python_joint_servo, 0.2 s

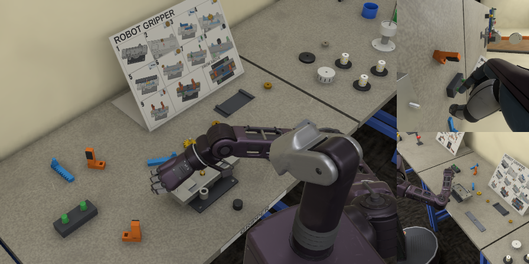R joints 66 26 -72 107 75 -47 -62, 474 112 104, 59 37 -72, -52 85 1, 12, tips 13 22 105, 13 56 105, 5 37 63, -8 34 55, -18 33 50. Torso joints 645. Base. Camera -286 339 1046, 66 -29 -70, -40 -92 0
arm.servo_j([1.147, 0.449, -1.257, 1.866, 1.303, -0.826, -1.087])
arm.gripper.move(0.012)
arm.move_thumb(0.013, 0.022, 0.105)
arm.move_index(0.013, 0.056, 0.105)
arm.move_middle(0.005, 0.037, 0.063)
arm.move_ring(-0.008, 0.034, 0.055)
arm.move_little(-0.018, 0.033, 0.050)
torso.move(0.645)
base.move(0.000, 0.000, 0.000)

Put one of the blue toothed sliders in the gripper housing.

arm.servo_j([1.144, 0.471, -1.236, 1.859, 1.148, -0.843, -0.896])
arm.move_thumb(0.012, 0.022, 0.105)
arm.move_index(0.013, 0.057, 0.105)
arm.move_little(-0.017, 0.033, 0.050)
